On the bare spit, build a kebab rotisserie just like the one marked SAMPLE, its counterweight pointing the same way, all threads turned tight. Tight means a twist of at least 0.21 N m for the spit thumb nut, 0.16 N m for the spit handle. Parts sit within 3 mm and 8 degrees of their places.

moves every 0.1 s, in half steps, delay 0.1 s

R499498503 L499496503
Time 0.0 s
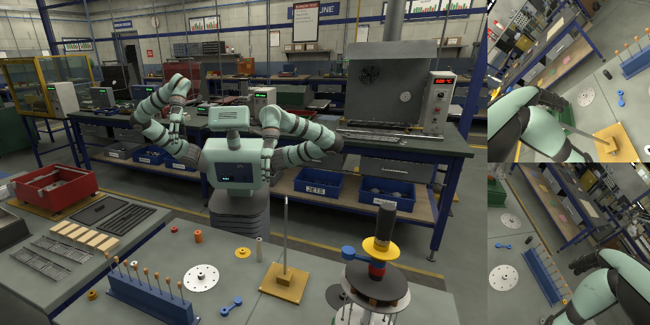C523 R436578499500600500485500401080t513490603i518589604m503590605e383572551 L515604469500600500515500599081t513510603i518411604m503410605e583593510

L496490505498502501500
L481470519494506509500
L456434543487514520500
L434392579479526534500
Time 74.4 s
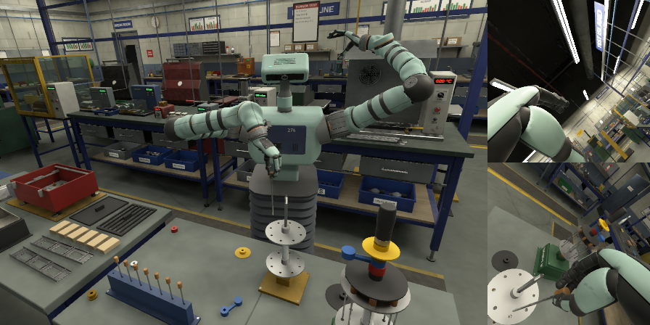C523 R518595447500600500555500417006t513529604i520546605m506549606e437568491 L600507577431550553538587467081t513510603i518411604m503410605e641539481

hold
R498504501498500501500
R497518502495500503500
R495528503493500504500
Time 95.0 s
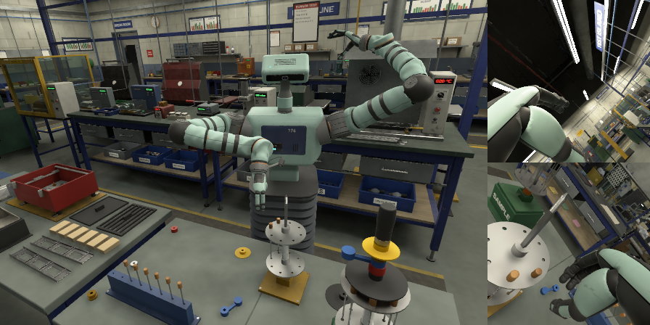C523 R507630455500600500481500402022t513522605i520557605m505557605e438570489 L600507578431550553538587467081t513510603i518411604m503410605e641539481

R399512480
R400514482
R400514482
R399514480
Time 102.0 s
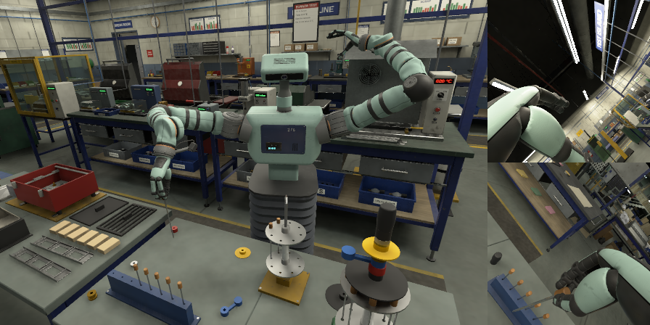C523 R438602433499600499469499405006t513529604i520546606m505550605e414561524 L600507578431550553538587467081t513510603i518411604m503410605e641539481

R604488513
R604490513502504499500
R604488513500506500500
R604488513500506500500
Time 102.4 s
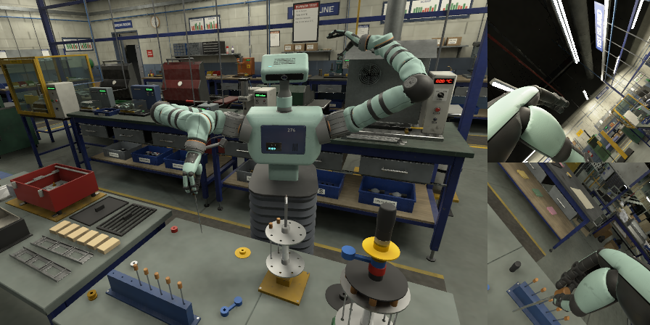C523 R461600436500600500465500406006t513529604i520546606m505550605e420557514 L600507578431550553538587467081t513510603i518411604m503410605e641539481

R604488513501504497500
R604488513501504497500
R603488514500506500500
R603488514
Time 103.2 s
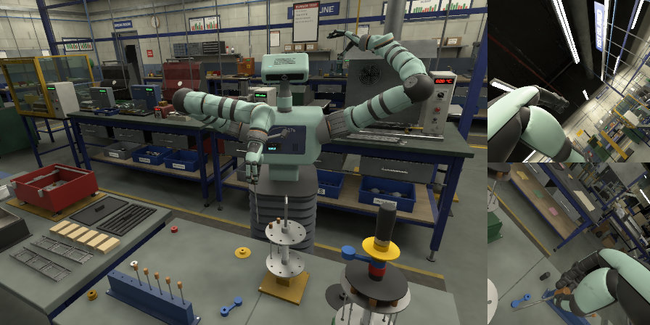C523 R507596441499600500458500409006t513529604i520546606m505550605e450542493 L600507577431550553538587467081t513510603i518411604m503410605e641539481

R560492510
R529494508
R505496504
hold
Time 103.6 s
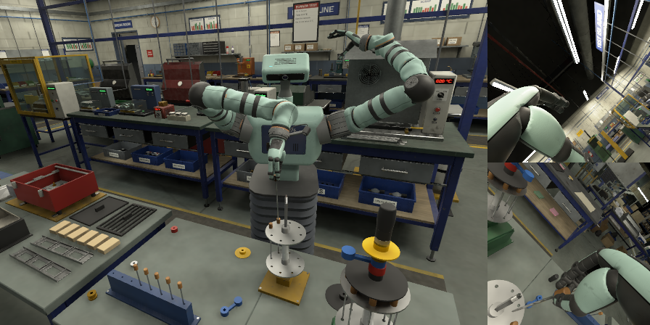C523 R521595442499600500456500410006t513529604i520546606m505550605e462539490 L601507577431550553538587467081t513510603i518411604m503410605e641539481

hold
hold
hold
hold
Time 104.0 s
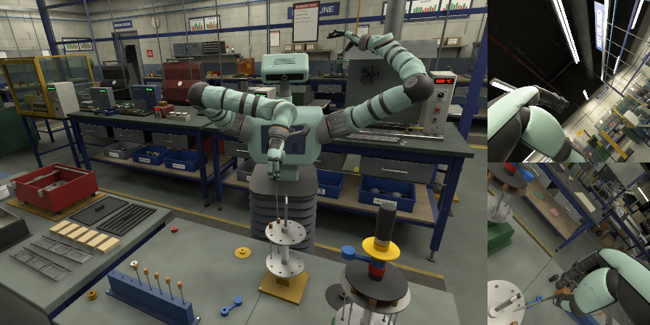C523 R521595442500600500456500410006t513529604i520546606m505550605e462539489 L600507577431550553538587467081t513510603i518411604m503410605e641539481

R498498504
hold
hold
hold
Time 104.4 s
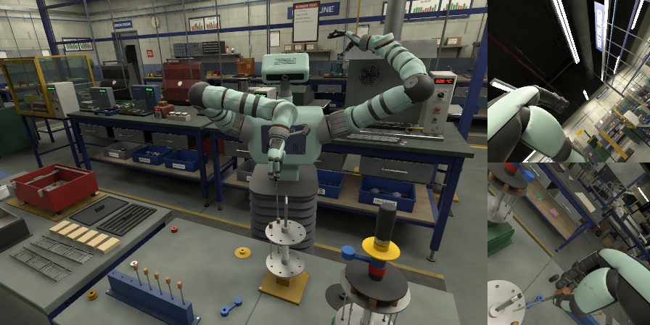C523 R521595442500600500456500410006t513529604i520546606m505550605e462539489 L601507577431550553538587467081t513510603i518411604m503410605e641539481

hold
R492504495501500502500
R487512487500500504500
R484520482499500506500
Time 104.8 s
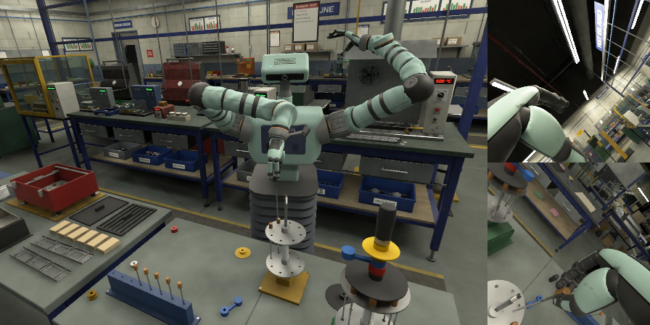C523 R521596442499600500456500410006t513529604i520546606m505550605e462539489 L601507577431550553538587467081t513510603i518411604m503410605e641539481

R482526478499500506500
R486526485500500504500
R491522494499500503500
R496520500
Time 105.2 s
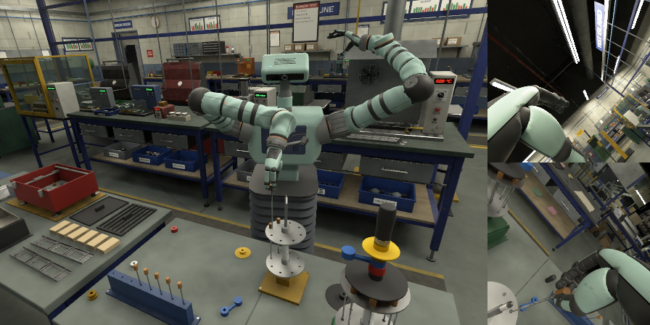C523 R517601437495600500456498410006t513529604i520546606m505550605e462543487 L600507577431550553538587467081t513510603i518411604m503410605e641539481

R498518504
R499516503
R499510503
R497504502
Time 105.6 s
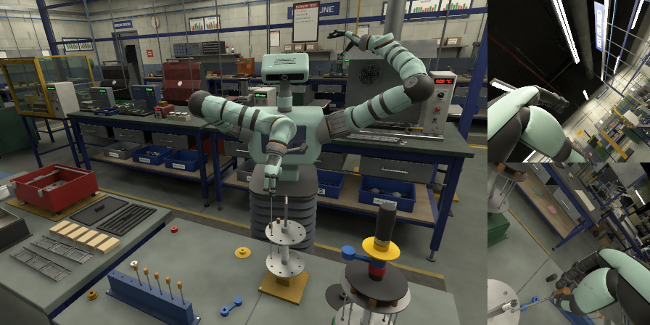C523 R517606437495600500456498410006t513529604i520546606m505550605e462545485 L601507578431550553538587467081t513510603i518411604m503410605e641539481

hold
hold
hold
hold
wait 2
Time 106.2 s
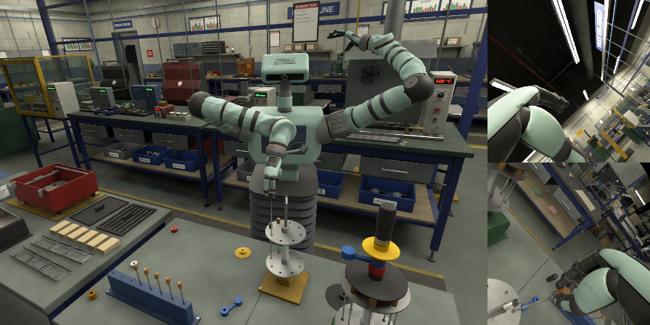C523 R517607437495600500456498410006t513529604i520546606m505550605e462546485 L601507577431550553538587467081t513510603i518411604m503410605e641539481

hold
R498514504
R498534504
R498550504
R498562504
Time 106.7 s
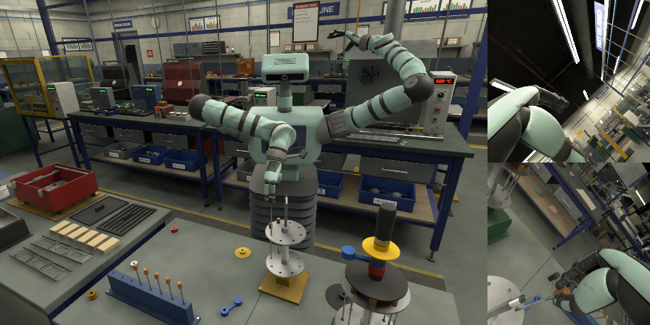C523 R517612437495600500456498410006t513529604i520546606m505550605e462548484 L601507577431550553538587467081t513510603i518411604m503410605e641539481

R499568503e502548480
R499570503500500500500
R498568504
R498564504
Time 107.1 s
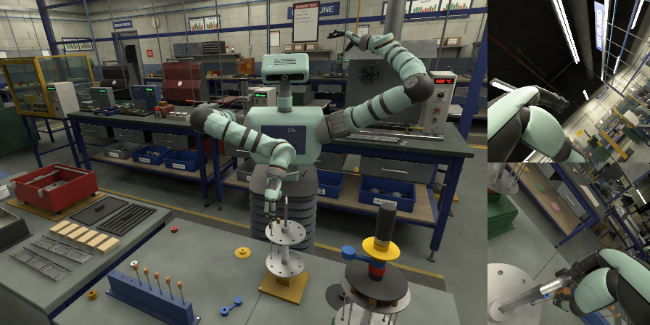C523 R517628437494600500456498410006t513529604i520546606m505550605e463557480 L601507577431550553538587467081t513510603i518411604m503410605e641539481

R498552504
R498538504
R499524503
R498514501
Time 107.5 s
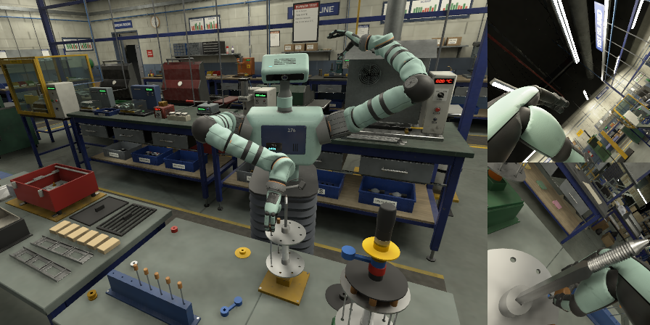C523 R517639437494600500456498410006t513529604i520546606m505550605e464565478 L601507577431550553538587467081t513510603i518411604m503410605e641539481

hold
hold
hold
R499504503
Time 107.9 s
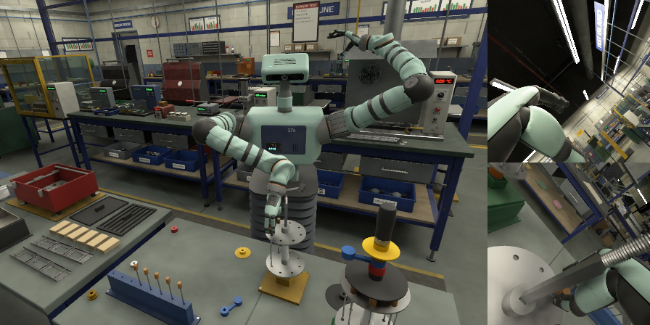C523 R517641437494600500456498410006t513529604i520546606m505550605e464566477 L601507577431550553538587467081t513510603i518411604m503410605e641539481

R499508503t499503499m500498499
Rt500501500i500499500m500499500
Rt500499500i500501500m500501500
R498496504t500499500i500502500
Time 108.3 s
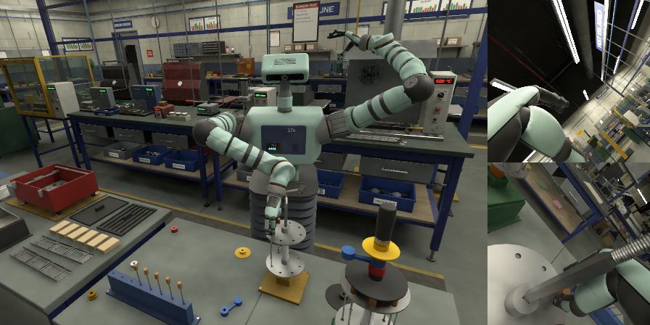C523 R517642437494600500456498410007t512528604i520546606m506550606e464567477 L601507577431550553538587467081t513510603i518411604m503410605e641539481

Rt500498500i500503500m500502500
Rt500497500i500503500m500503500
Rt500494500i500507500m500506500
Ri500509500
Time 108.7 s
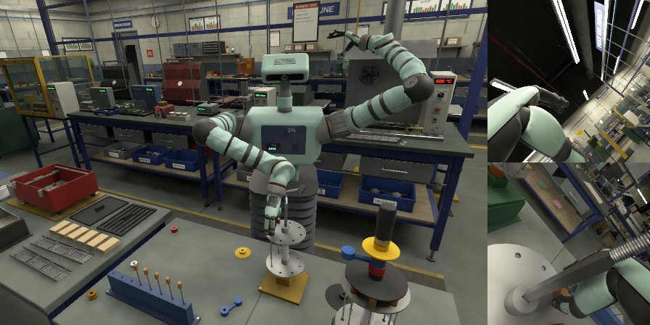C523 R517642437494600500456498410012t512526605i520549606m506553606e464567477 L601507577431550553538587467081t513510603i518411604m503410605e641539481

Ri500507500
hold
Ri500501500
R498494501
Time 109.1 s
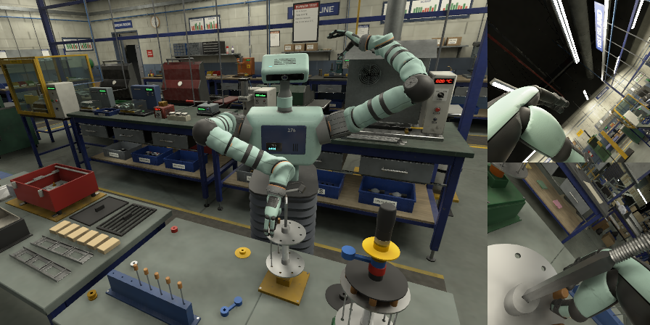C523 R517642437494600500456498410023t512522604i520557606m506557606e464567477 L601507577431550553538587467081t513510603i518411604m503410605e641539481

R498472501
R494450501
R472438496
R447438490
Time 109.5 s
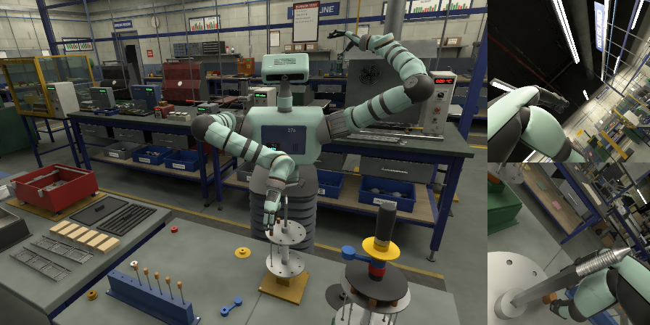C523 R516635436495600500456498410023t512521604i520557606m506557606e463564478 L601507577431550553538587467081t513510603i518411604m503410605e641539481

R421466490
R403500492
R396516492
R396516492501500497500
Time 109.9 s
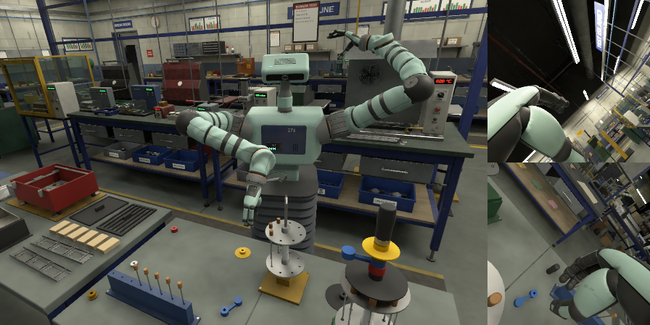C523 R498630434495600500456498410023t512521604i520557606m506557606e449561485 L600507578431550553538587467081t513510603i518411604m503410605e641539481

R397516493
R398516495
R400516494
R400516494499502498500
